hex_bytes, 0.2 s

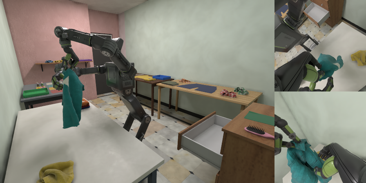R -482 188 866, 74 56 -37, -44 0 -90, 35, tips 15 22 124, 21 72 125, 4 72 125, -12 73 122, -27 75 109. L -441 86 858, -38 88 -28, -77 -47 -44, 0, tips 16 -37 124, 17 -52 126, 6 -45 62, -10 -43 56, -22 -42 51. Base. Camera 1370, -1 27 96, 100 2 0

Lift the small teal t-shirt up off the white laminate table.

8577E68BC810802802A118008008008008008008008008008008008008008008008027FC7FC800800800FFF800800800800800800800800800800800800800800800800800800
